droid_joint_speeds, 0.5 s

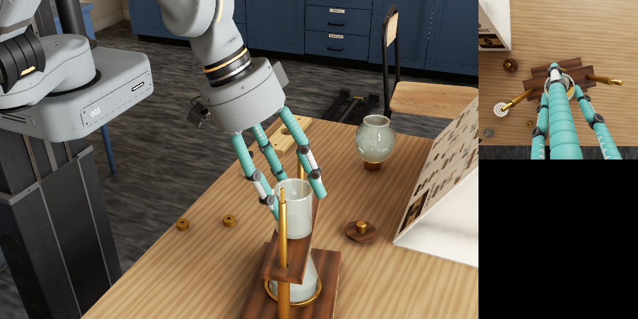R joints 72 -76 30 101 0 30 -54, 599 -96 208, 40 9 -91, 65 -73 21, 60. Torso joints 834. Camera 835 -647 638, -43 74 -52, 88 48 -6

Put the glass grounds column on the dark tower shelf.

[0.10, -0.11, 0.08, -0.05, 0.00, -0.03, 0.02, 0.61, -0.001]
